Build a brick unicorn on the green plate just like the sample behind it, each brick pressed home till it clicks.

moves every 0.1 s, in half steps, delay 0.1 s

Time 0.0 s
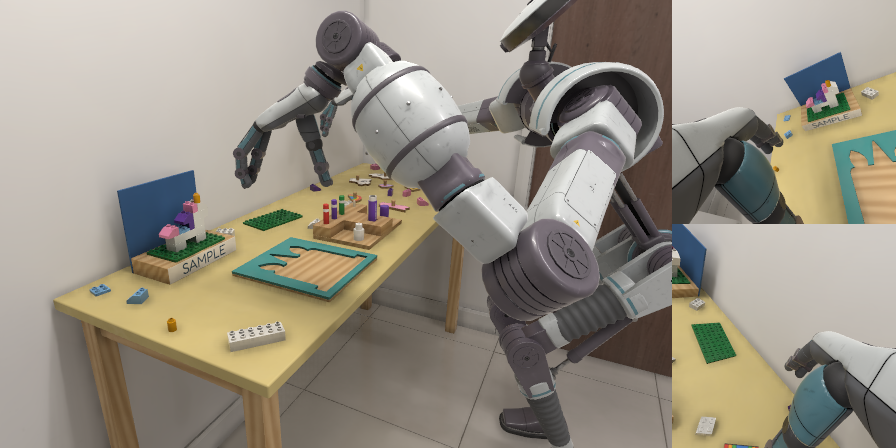C520 R505549623500600500401500513119t521486652i530630654m506630655e595554696 L474545450501600500599500488119t521513652i530370654m506370654e566564392

hold
B499502497
B498507489
B496514477
B494522466
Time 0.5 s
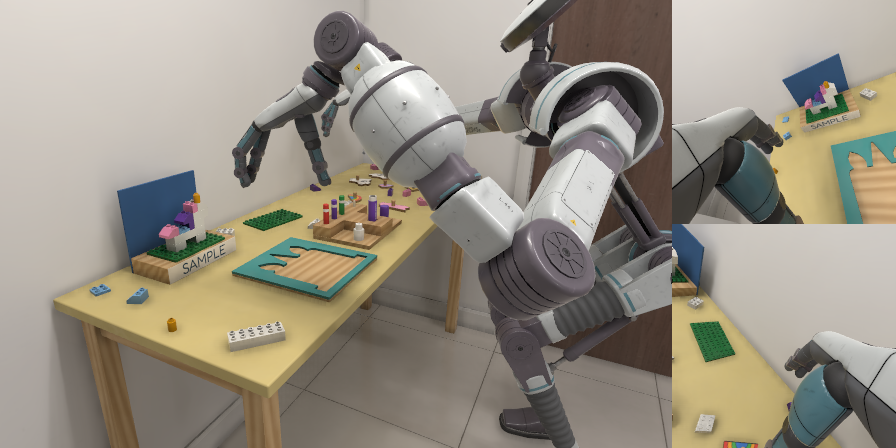C520 R507549625500600500401500514119t521486652i530630654m506630655e597554696 L473544452500600500599500486119t521513652i530370654m506370654e565564392

B492528456
B490533449
B490536444
B490537441
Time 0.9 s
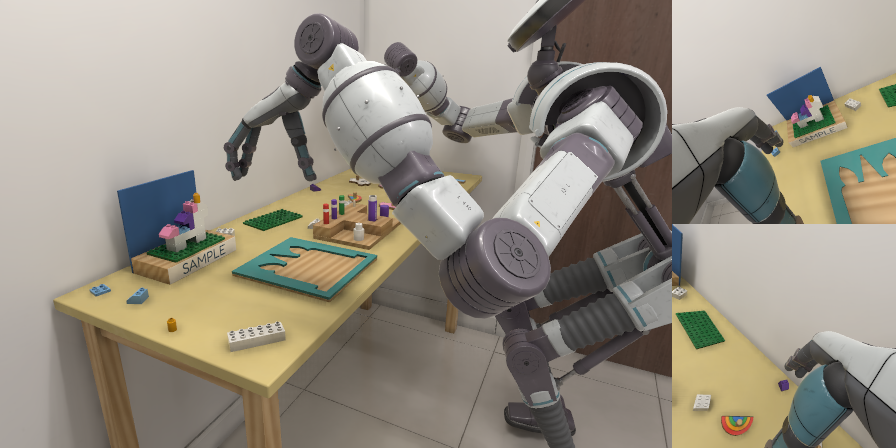C520 R521549631500600500404500527119t521486652i530630654m506630655e617554691 L465545464501600500597499474119t521513652i530370654m506370654e551564394

B490537441
B490535445
B491532451
B492527458
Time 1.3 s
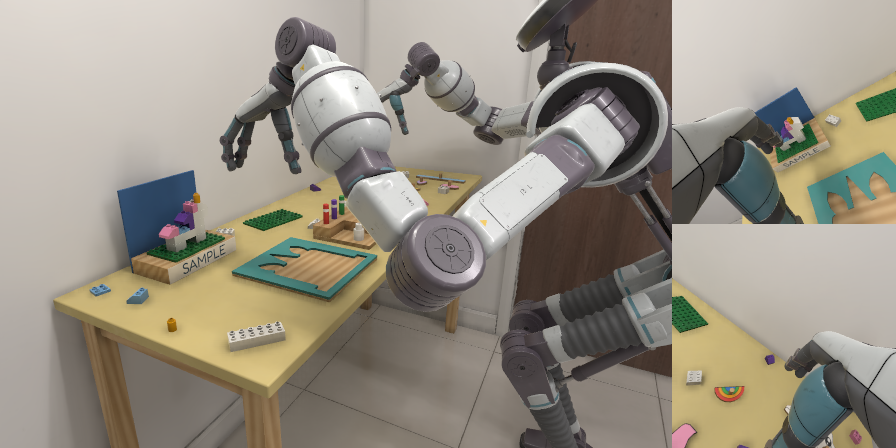C520 R540549637500600500409499542119t521486652i530630654m506630655e645554681 L458545482501600500591499459119t521513652i530370654m506370654e531564398

B494520467
B496513479
hold
hold
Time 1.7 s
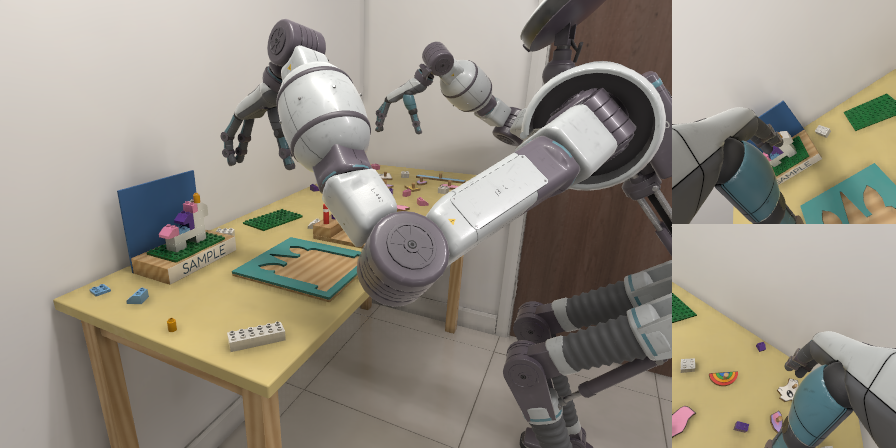C520 R550549639500600500413499549119t521486652i530630654m506630655e661554673 L456545491501600500587499451119t521513652i530370654m506370654e520564402

hold
hold
hold
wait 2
Ri499500500m500492500
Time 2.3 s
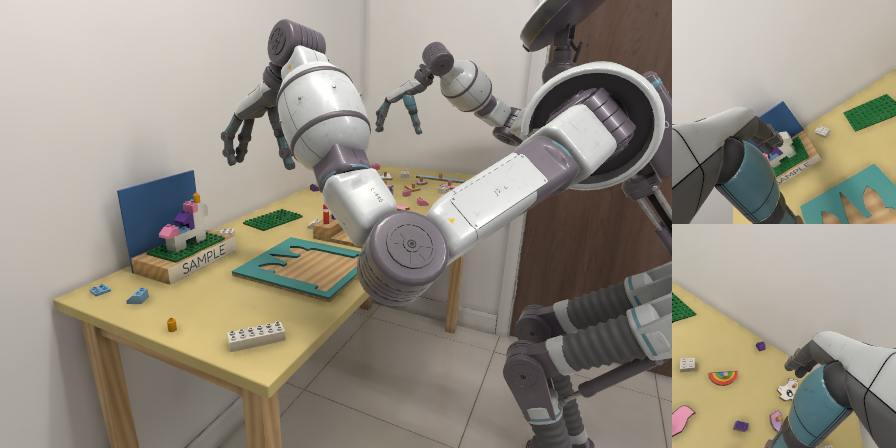C520 R550549639500600500413500549119t521486652i530630654m506630655e661554673 L456545491501600500588500452119t521513652i530370654m506370654e520564402

Ri496500500m500468494
Ri493500499m501439471
Ri493500499m502438446
Rm502464453
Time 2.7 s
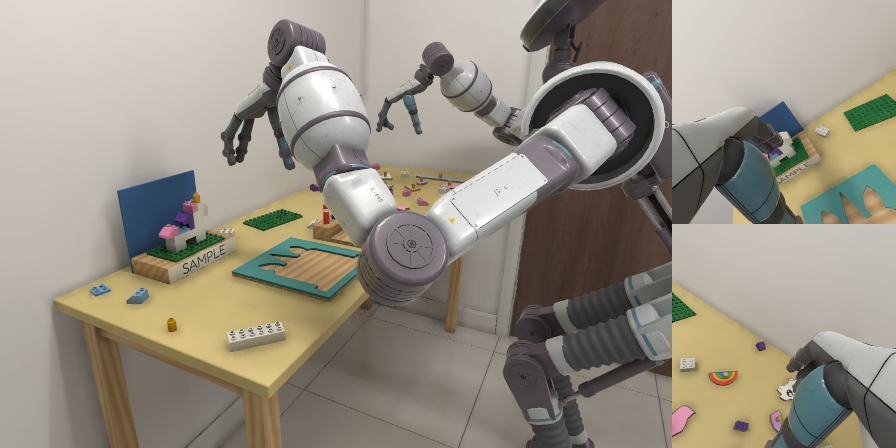C520 R550549639500600500413500549096t521486652i524629653m506577635e661554673 L456545491501600500587500452119t521513652i530370654m506370654e520564402

Rm501488475
Rm501497491
Rm501499493
hold
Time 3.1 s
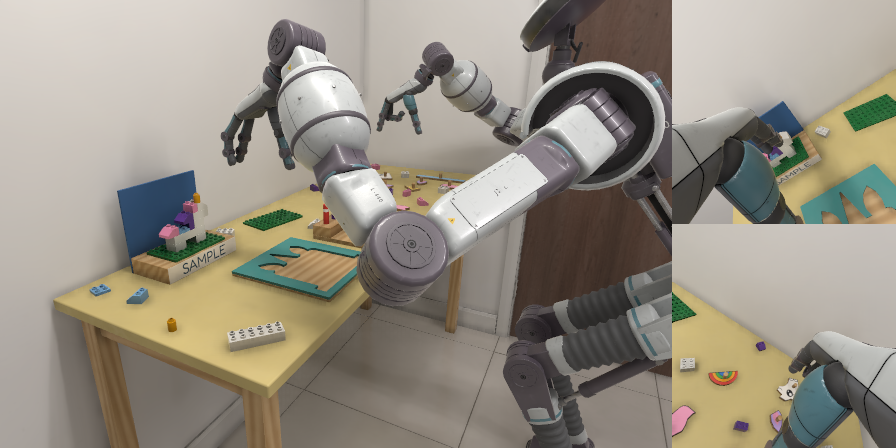C520 R550549639500600500413500549085t521486652i521629653m508554597e661554673 L456545491501600500587500452119t521513652i530370654m506370654e520564402

Lm500501500
Li497500500m500518500
Li494500500m500549485
Li493500499m502566457
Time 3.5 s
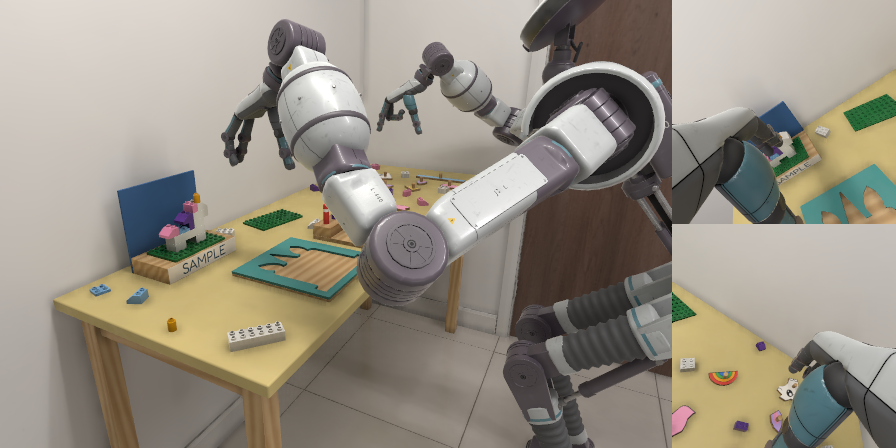C520 R550549640500600500413500549085t521486652i521629653m509555593e661554673 L456544491501600500587500452116t521514652i528371654m506383654e520564402

Li495500499m503551443
Lm503523458
hold
Lm500501494
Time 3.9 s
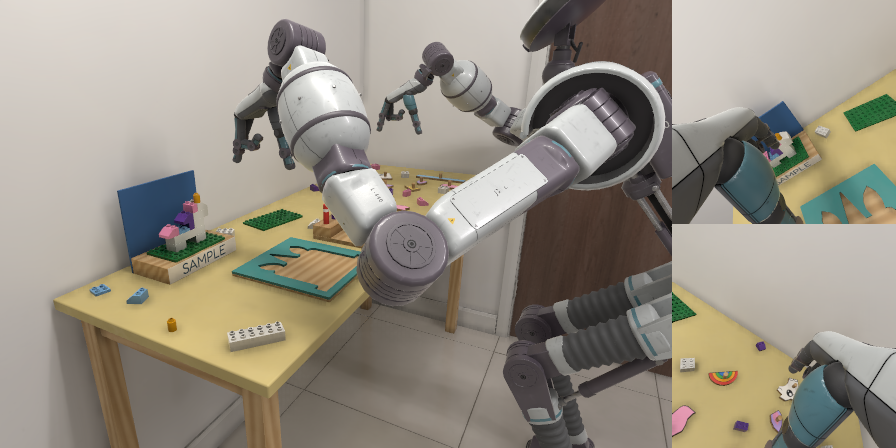C520 R550549639500600500413500549085t521486652i521629653m509555593e661554673 L456544491501600500587500452085t521514652i522371653m509445596e520564402

hold
R498500498t500501500i500492502 L498500498t500499500i500508502
R485496488502492498500t500505501i500488502 L489496478500498500500t500496501i500512502
R467494474506484497500t500508501i500487501 L474490452t500493501i500513501
R445490457511474495500t500509501i500489500 L457486424500496500500t500490501i500511500
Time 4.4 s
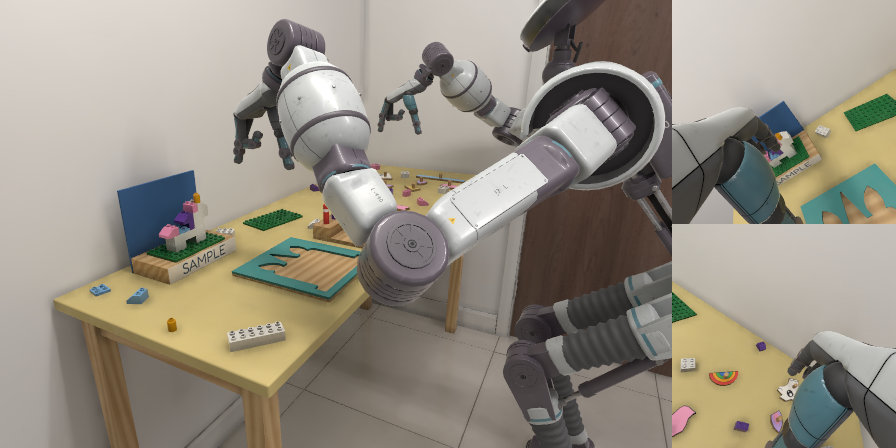C520 R549549639500600501412500548079t521488652i521622654m509555593e659554673 L455544490501600500588499452079t522512652i522379654m509446593e520564402

R432486445515468494500t500510500i500490500e418472495 L448484407500494500500t500489500i500510500
R425486438517466494500t500510500i500490500e410464492 L443486396500494500500t499489500i499510500
R425490438517464496500t500510500i500490500e411474487 L443488394500494500500t499490500i499511500
R426502436517462496500t500510500i500490500 L445496396500494502500t500490500i500511500
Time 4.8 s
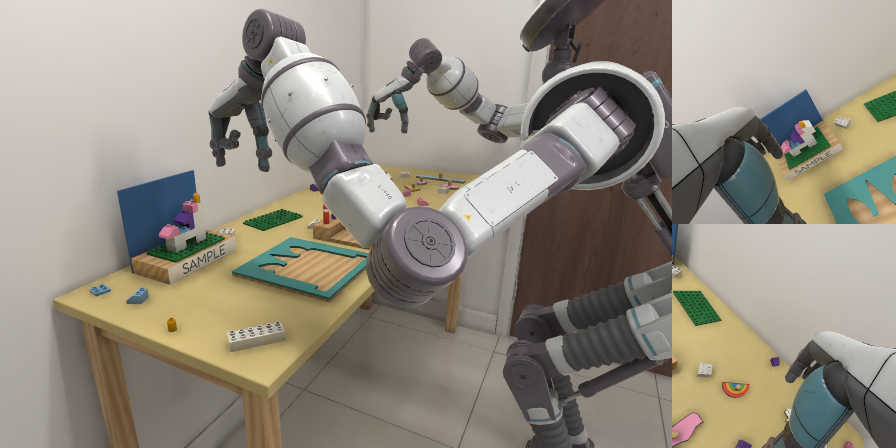C520 R537546629503599511404500529059t522501653i522607655m509555593e644550672 L446541472501600500589499455059t522499653i522393654m509446593e524559394

R427514440516464498500t500511500i500490500 L445506398500492502500t500489500i500511500
R434538445514468500500t500511500i500495500 L448528405t500489500i501510500
R444560452514472502500t500511500i500495500 L451554411500494500500t500489500i501510500
R454578462510476501500t500499500i500499500 L459580426t500490500i500506500
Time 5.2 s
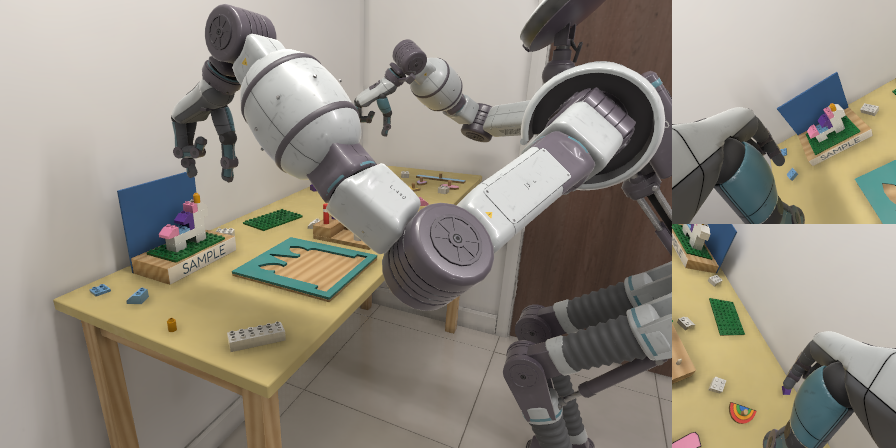C520 R523549617501597523400500505040t522514653i522595655m509555593e628550667 L435542452501600500591500458039t521485653i522407654m509446593e530556386

R464586469508482501500t500505500i501491499m500500499 L465594439500496502500t500490500i500504500e540536475
R469590474508484501500t499500500i500499500m500500501 L472604450500496502500t500490500i500504500e537544483
R471590474508484501500t500504500i500500501m500500501 L476608455t501499500e536550488
R471592476508484501500t500501500i500501500 L476608455t501490498i502514497m500500498e531548494
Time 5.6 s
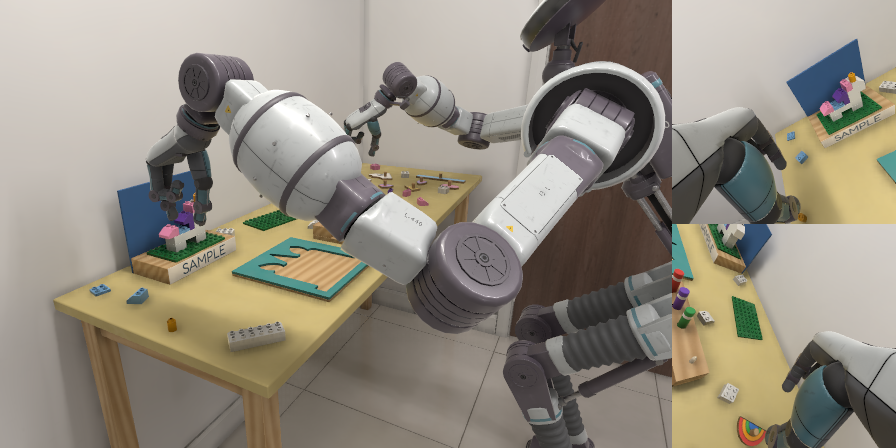C520 R514565611498596529400500490032t521520653i522590654m509554592e624557664 L428560438500600501592500461023t521473653i522414655m509446593e537562381

R473592476506486503500t501513498i501488498m500500498 L476608455498498502500t500499500i500501500m500500501
R475588479506488503500t500501500i499500500m499500500 L475606456498496502500i500499500m500500501
R480580481504490502500t500500501i499503500e506510499 L479600461t501491499i501507499m500500499
R487564488504492502500t500497501i499506501m500500501e508496503 L485584474500498500500t500500501i500497501m500500501
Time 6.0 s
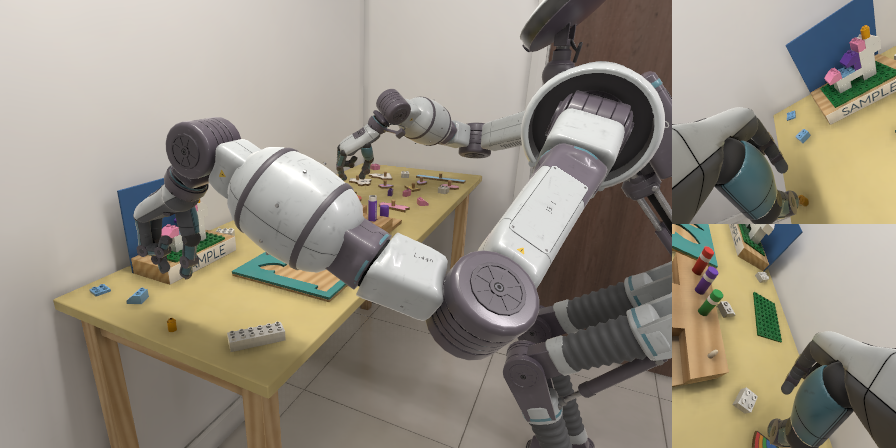C520 R509583606494594533402500480023t522527652i523586654m509554592e624566661 L423582429500600500593500462017t521469653i523419654m509446593e543571380

R495546495 L492562487t500501500m500500501
R500526498 L498534498i499493501m500500501
L500514500
hold
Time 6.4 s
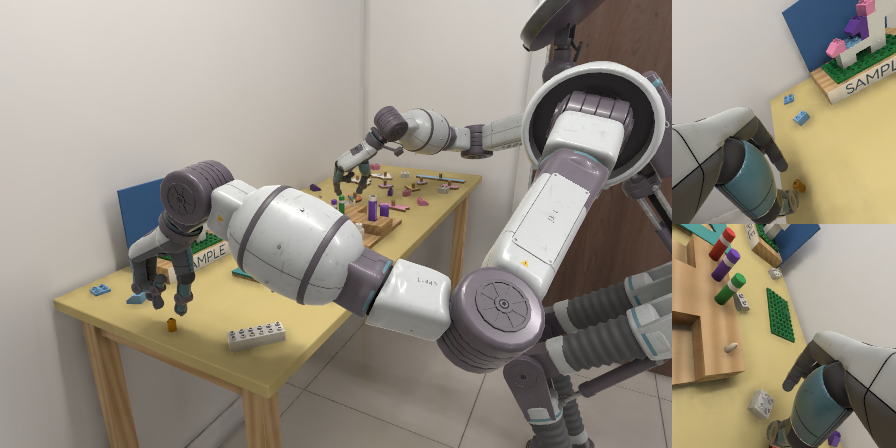C520 R507593604492593535403500477029t521524653i522592655m509554593e625566661 L421595425500600500593500463016t522468653i523417655m509446593e546577381

hold
hold
R497520496t500502500i500498500
R493538493t500506499i501495499m500500499
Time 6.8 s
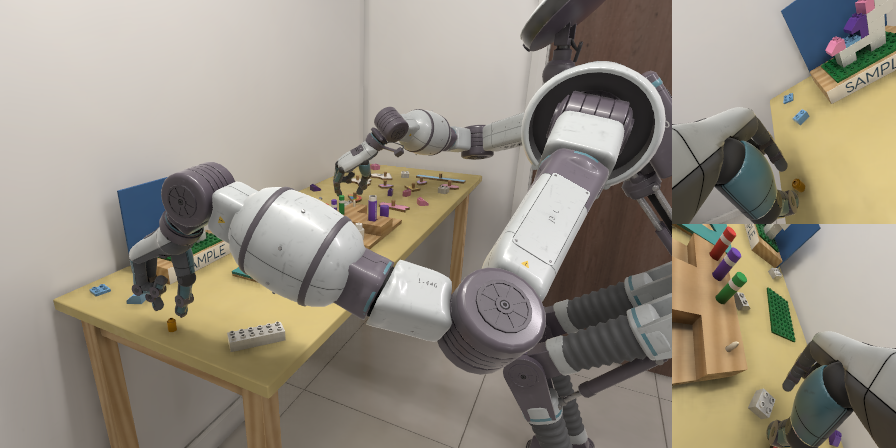C520 R507594604491593535403500477029t521524653i522592655m509554593e625566661 L421595425500600500593500463017t522468653i523416655m509446593e546577381

R493546493500498498500t500503500i500498500m499500500e498504500
R494536497500498500500t500504500i500497500m500500499e501484508
R498520498t500506499i501493499m500500497e503482508
R502508498t500499500i499500500m500500501e504492502
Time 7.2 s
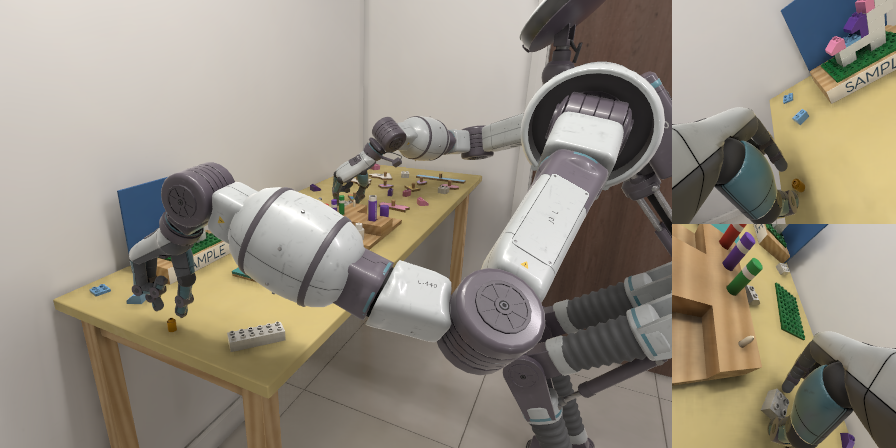C520 R506602603492593535403500476022t522529653i522588655m508554592e625567661 L421596425500600500593500463017t522468653i523416655m509446593e546577381

Ri500502500m500500502
hold
Ri500501500
Rt500503500i500497500
Rt500505500i500496500
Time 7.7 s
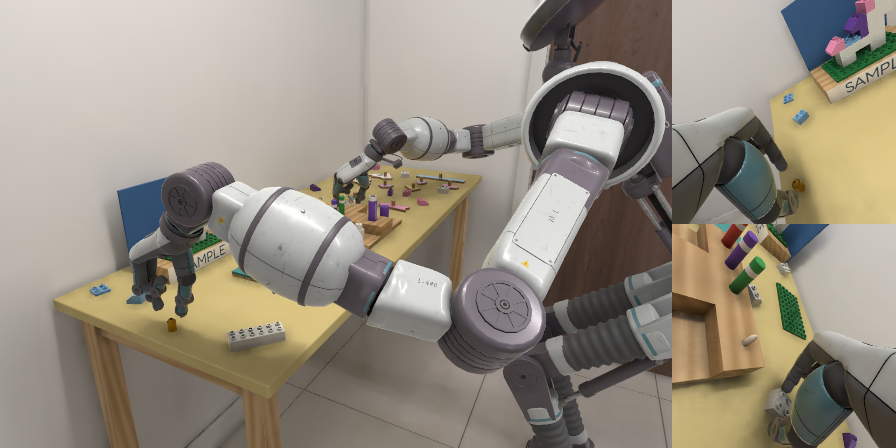C520 R506602603492594534403500476023t522527653i522588655m508554593e625566662 L421596425500600500593500463017t522468653i523416655m509446593e546577381

Rt500505500i500496500
Rt500504500i501496500
Rt500504500i501496500
Ri500496500
Rt500502499i500498499
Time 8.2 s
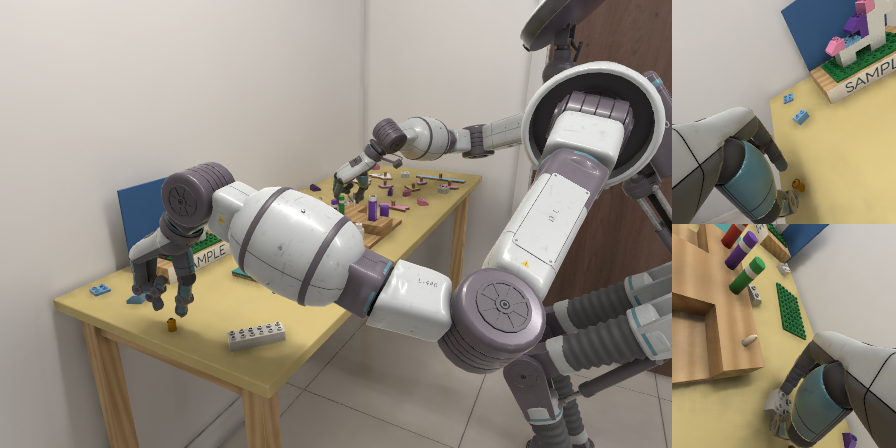C520 R506602603491594534403500476014t522534653i523583655m508554593e625566662 L421595425500600500593500463017t522468653i523416655m509446593e546577381

Rt500507498i500493498m500500497
Rt501512497i502488497m500499496
Rt501513497i502488497
Rt501513497i502488497m500500496
Rm500500496
Rm500500496
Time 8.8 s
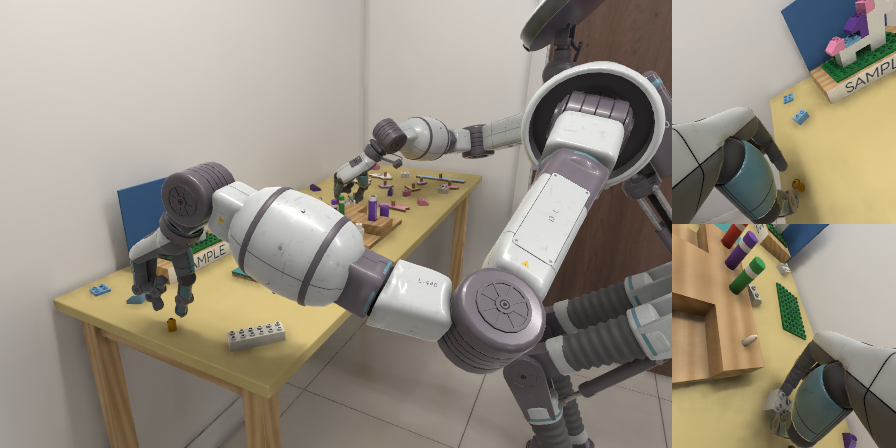C520 R506602603491594534403500476012t522535653i523581654m509554588e625566662 L421595425500600500593500463017t522468653i523416655m509446593e546577381

Rm500500496
hold
R498496500m500500496
R498472500
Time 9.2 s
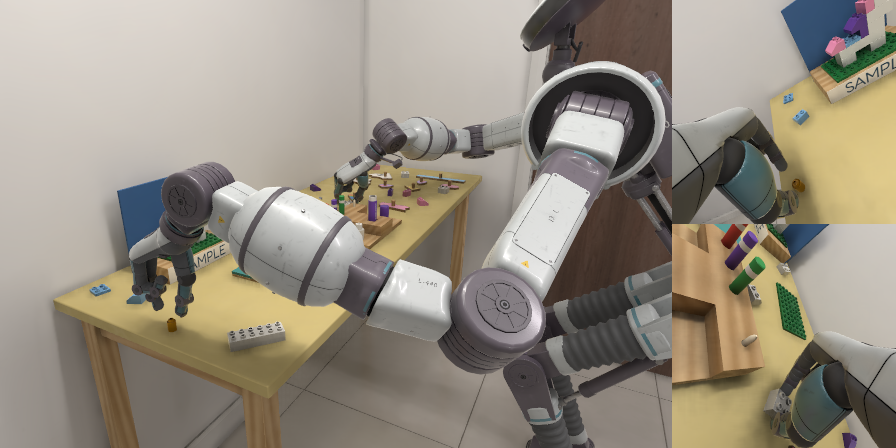C520 R506602603491594534403500476012t521535653i523581654m509554583e625566662 L421595425500600500593500463017t522468653i523416655m509446593e546577381

R492446497500504500500m500501497
R466432485500518500500
R431438471500536500500
R402456459500548498500
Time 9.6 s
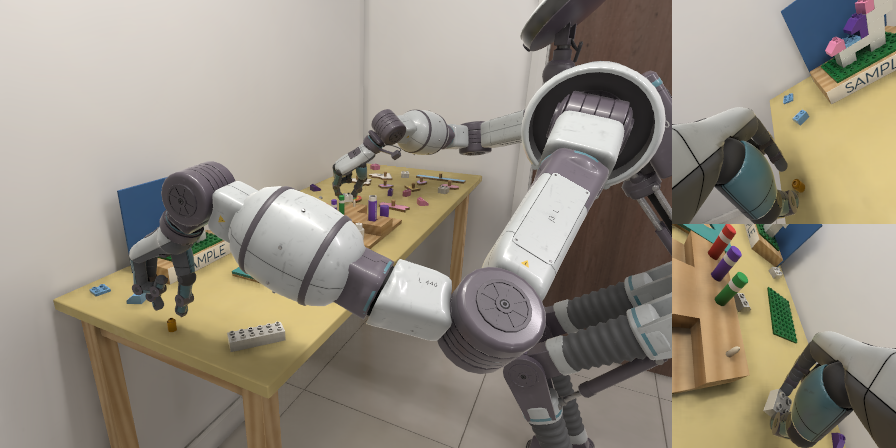C520 R504594602493594535402500481013t521535653i523581654m509555580e621562661 L421595425500600500593500463017t522468653i523416655m509446593e546577381

R389474455500556498500
R385490453502558498500e351454408
R385496453502560500500e357418407
R383500455504560501500e366398398
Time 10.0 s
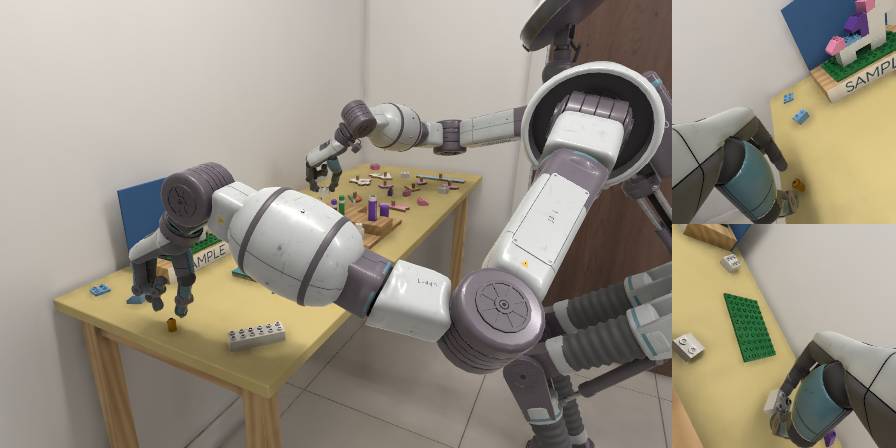C520 R484587594507594534401501516013t521535653i523581654m509555579e593558645 L421596425500600500593500463017t522468653i523416655m509446593e546577381

R385506455504560502500e376400383
R391520456502556502500e388416371
R404534463502550502500e408458369
R431542475502534502500
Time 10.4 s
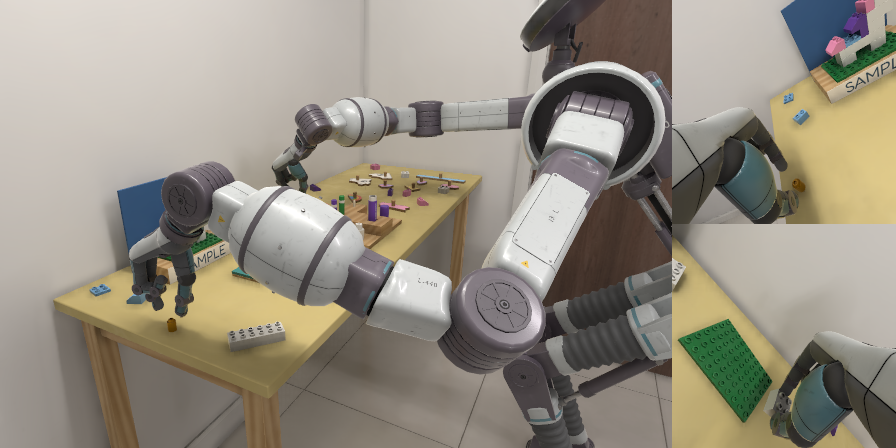C520 R462589585521593529416501554013t521535653i523581654m509555579e568539622 L421596425500600500593500463017t522468653i523416655m509446593e546577381

R459544487502520502500
R484530496
hold
R500502500
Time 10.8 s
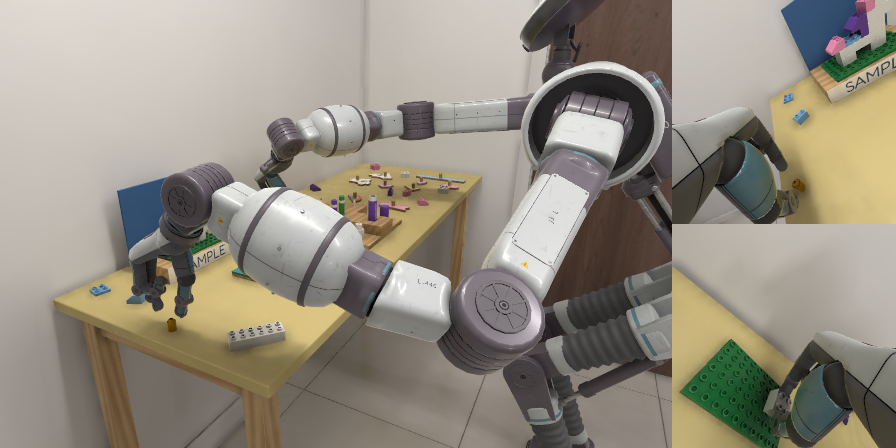C520 R452596581525593526427501568013t521535653i523581654m509555579e559539606 L421596425500600500593500463017t522468653i523416655m509446593e546577381

hold
hold
hold
R500508500t502513497m500501499
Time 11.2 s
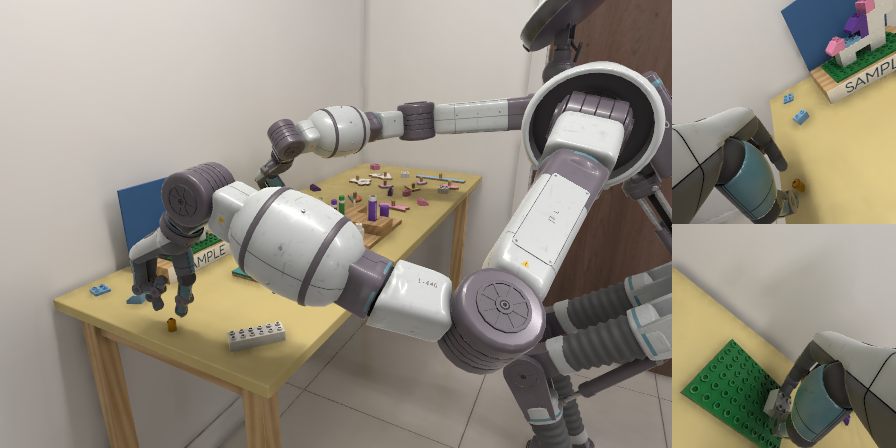C520 R452596581524593526427500568013t521535653i523581654m509555579e559539607 L421595425500600500593500463017t522468653i523416655m509446593e546577381

R498514498
R498516500
R500510502
R501506504
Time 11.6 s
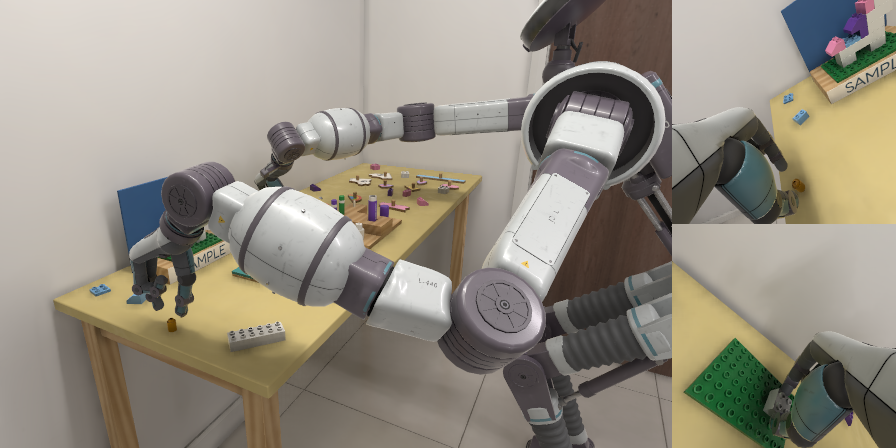C520 R452599581524593526427500568013t522535653i523581654m509556579e559540606 L421595425500600500593500463017t522468653i523416655m509446593e546577381

R502504502
hold
R500502500
hold
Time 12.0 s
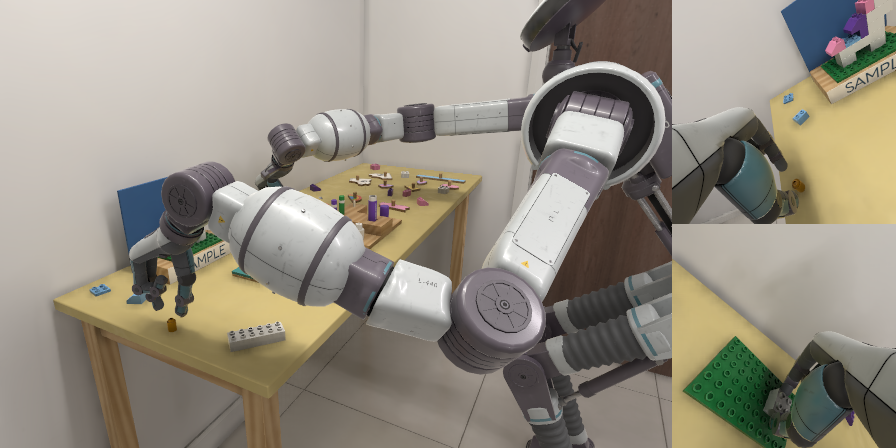C520 R452599581524593526427500568013t522535653i523581654m509556578e559541607 L421595425500600500593500463017t522468653i523416655m509446593e546577381

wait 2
R500506500t503516496i502485496
R500510502t504525492i504476492m500500501
R502514502t504527491i504474491
R502518502t504528491i504474491
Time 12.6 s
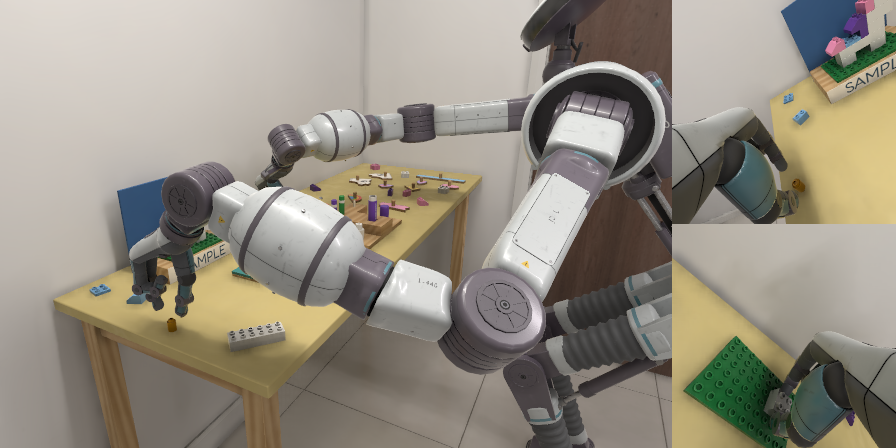C520 R452600581524593526427500568013t522535653i523581654m509556579e559541607 L421595425500600500593500463017t522468653i523416655m509446593e546577381

R502522502m500500499
R502522502
hold
R501520504
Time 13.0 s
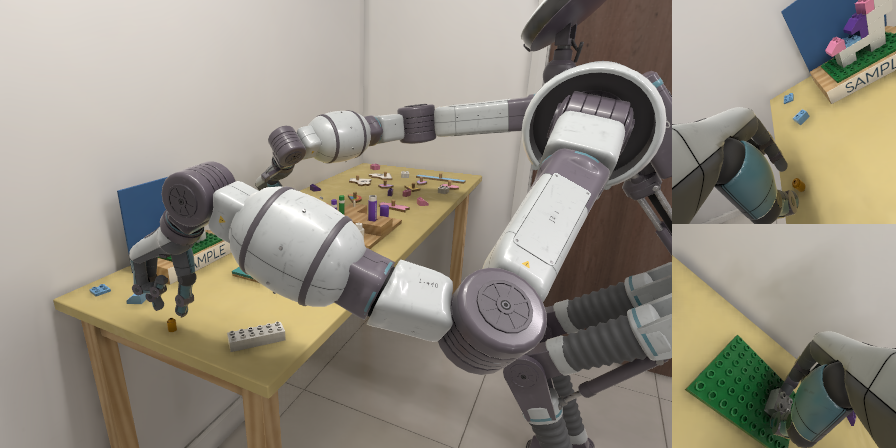C520 R452601581524594526427500568012t521536653i523581654m509556579e559542607 L422595425500600500593500463017t522468653i523416655m509446593e546577381

Rt503527491i505473491
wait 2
R500512502t501514496i501486496
R498504502t499500500i499500500
R500502502t500499500
Ri500501500
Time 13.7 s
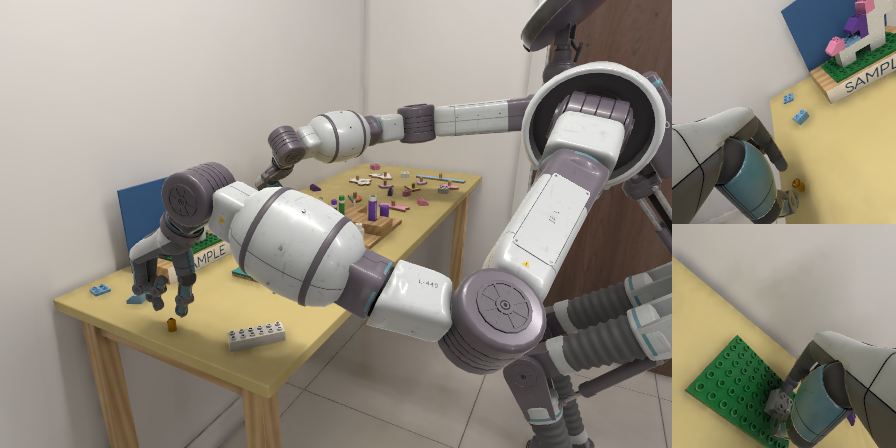C520 R452601581524593526427500568015t521534653i523582654m509556578e559541606 L421596425500600500593500463017t522468653i523416655m509446593e546577381

R502500502t501500500
R500494500i500501500
R500470500t500495500i500504500m500500501
R505446507500502500500t500490500i499509500m500499506
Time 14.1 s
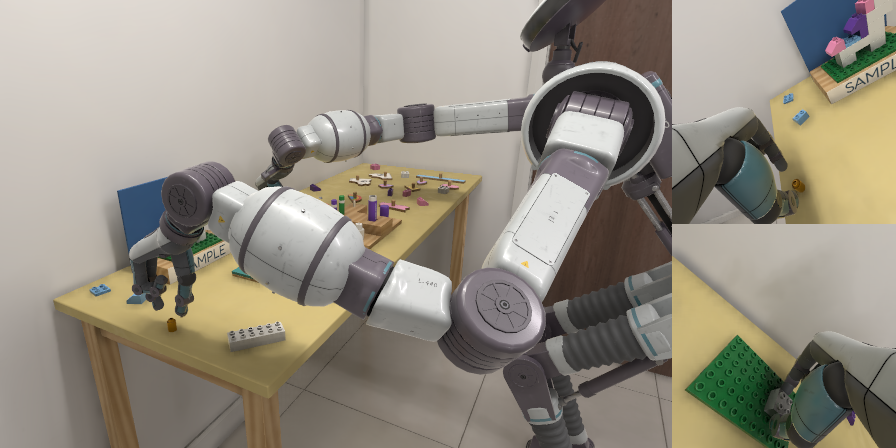C520 R452600581524593526427500568016t521533653i523584654m509556578e559541607 L421595425500600500593500463017t522468653i523416655m509446593e546577381

R532444534498508502500m500500507e522460549
R560460566496514503500t500495500i499504500m500500507e540462582
R579476589495518505500t500499500m500500507
R585480592495520505500m500499506
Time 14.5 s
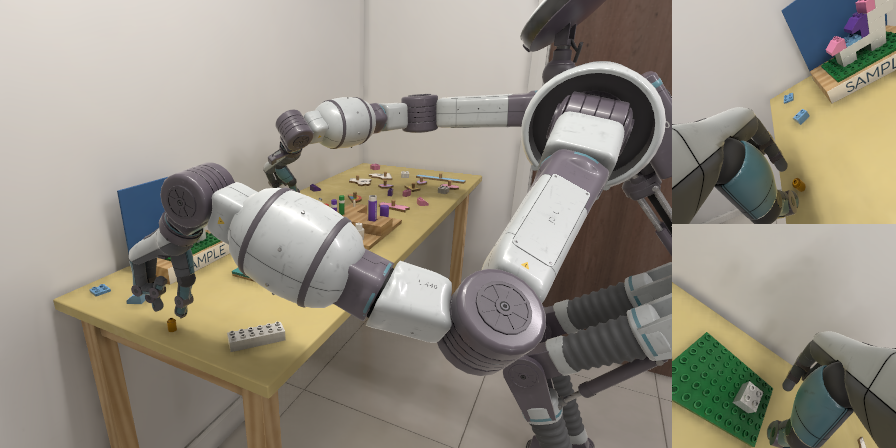C520 R460591589524594523431500572029t521524653i522592654m509555586e563534616 L421596425500600500593500463017t522468653i523416655m509446593e546577381

R585484590496520503500m500499505
R583482589496518503500m500500502e573480590
R583482589496518503500m500500502e578468587
R585484592495520505500m500500501e578472581
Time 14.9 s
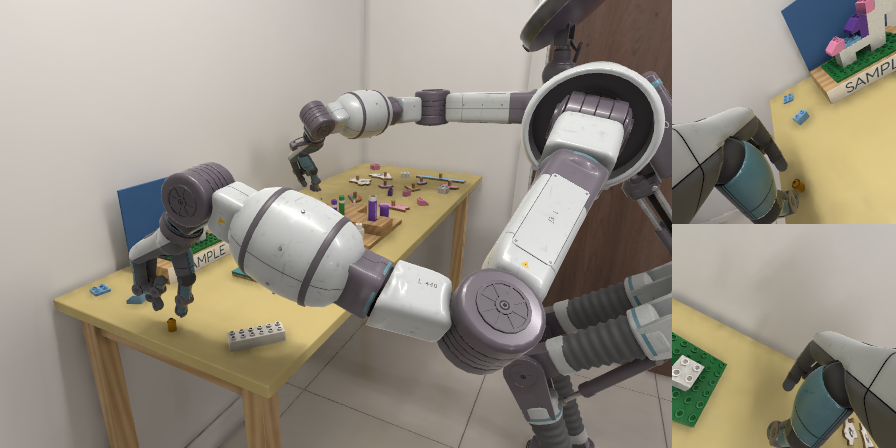C520 R476587607522596518440499580029t521524653i522592654m509554592e577532635 L421596425500600500593500463017t522468653i523416655m509446593e546577381

R587488590495520505500e583488575
R587490590496520503500e588498572
R585492590496520503500
R585496592496520503500
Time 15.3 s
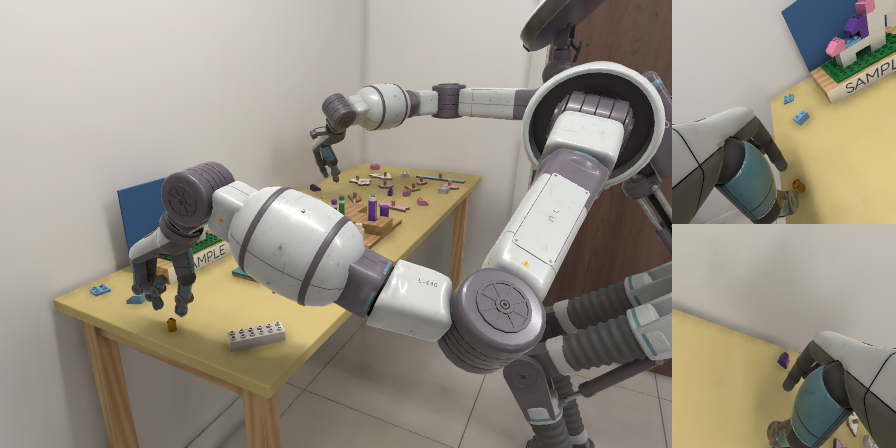C520 R493584625520597512451499587029t521524653i522592654m509554593e594528651 L421595425500600500593500463017t522468653i523416655m509446593e546577381

R585496592497518506500
R585498590497518506500
R586500588497518506500
R586500588497520506500
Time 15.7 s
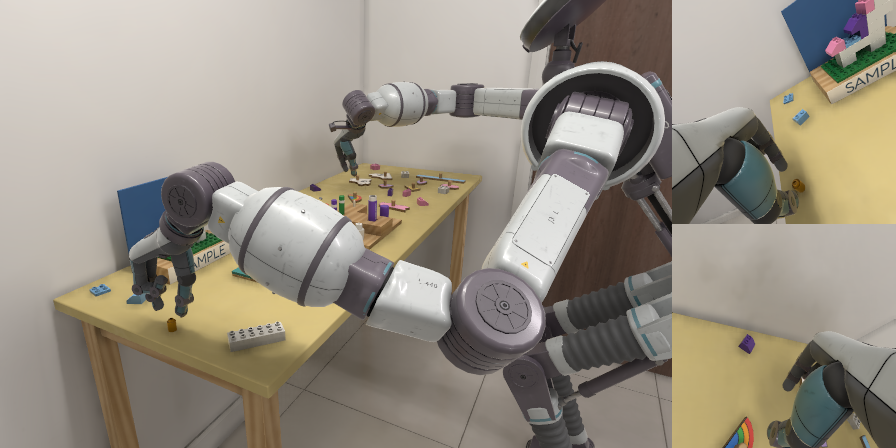C520 R510584643516598507463500593029t521524653i522592654m509554593e613529664 L421595425500600500593500463017t522468653i523416655m509446593e546577381

R585502590497520506500
R585502590497518506500
R586504588499518506500
R586504588499518506500
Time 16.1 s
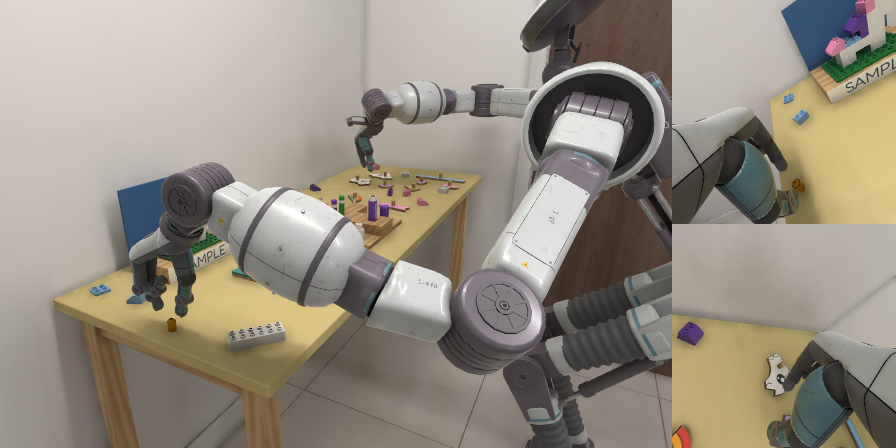C520 R526584661512599503475500597029t521524653i522592654m509554593e633530672 L421595425500600500593500463017t522468653i523416655m509446593e546577381

R586506588499518506500
R586508588499518506500
R586510588499518506500
R586510588499518506500e594494506
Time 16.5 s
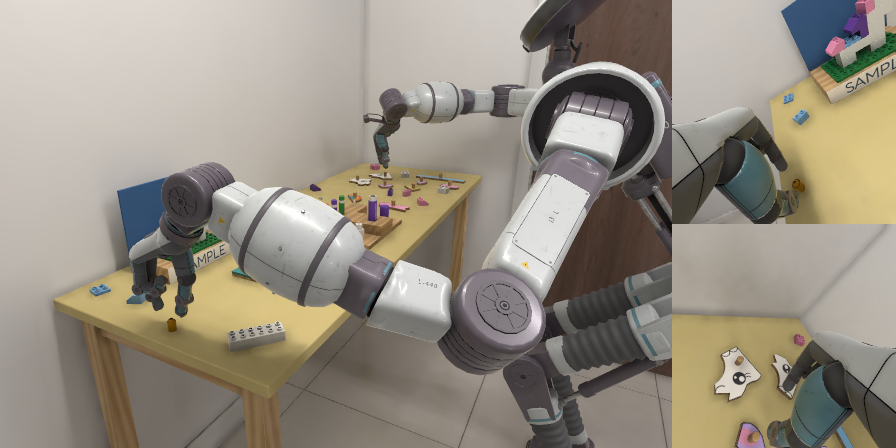C520 R543586678508600501488500599029t521524653i522592654m509554593e653531676 L421595425500600500593500463017t522468653i523416655m509446593e546577381

R586510588499520506500
R584510585501520508500
R582512583501518508500
R577516578501516506500
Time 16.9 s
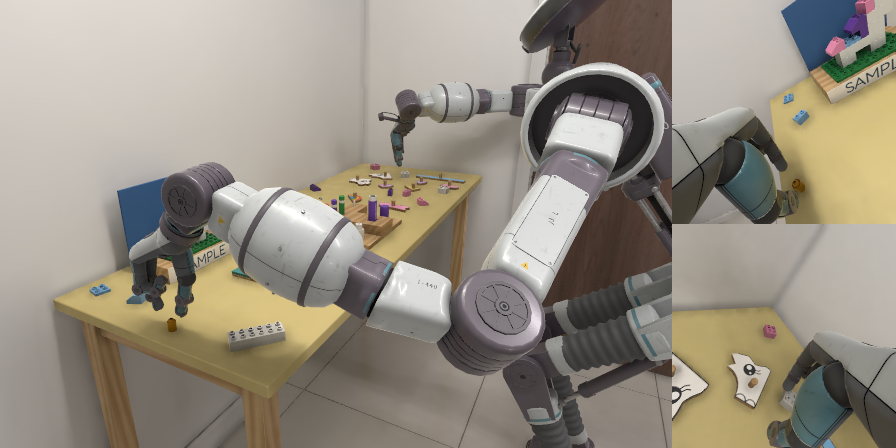C520 R560588696503600500501500600029t521524653i522592654m509554593e672530677 L421595425500600500593500463017t522468653i523416655m509446593e546577381

R553526555501510504500
R529536528502506502500
R509528509
hold
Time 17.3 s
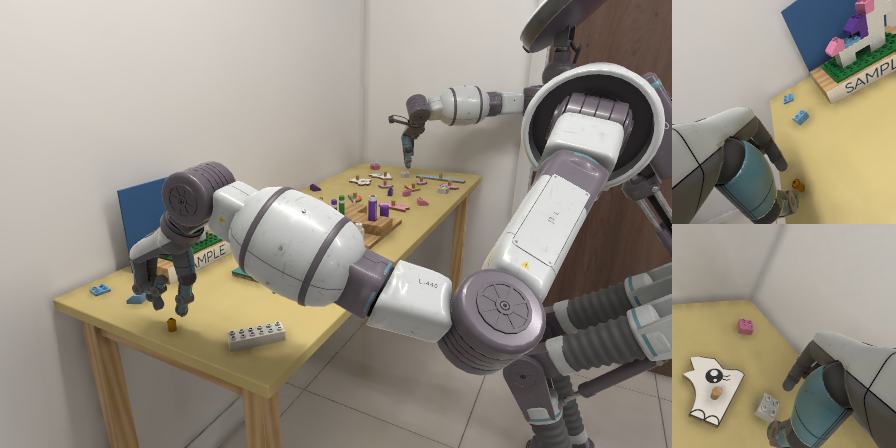C520 R569593706500600500508500600029t521524653i522592654m509554593e683532676 L421595425500600500593500463017t522468653i523416655m509446593e546577381

hold
R500500500
hold
R498510504t500503500i500498500
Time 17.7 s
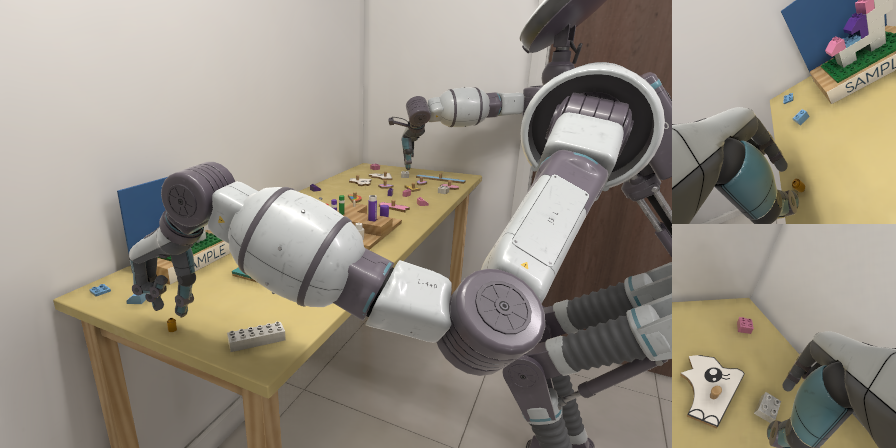C520 R569594706500600500508500600029t521524653i522592654m509554593e683532676 L421595425500600500593500463017t522468653i523416655m509446593e546577381

R493526507
R491540509t501512499i501489499m500500497
R493542507t500501500i500499500m500501500e488504500
R498530504t500504500i500496500m500501500
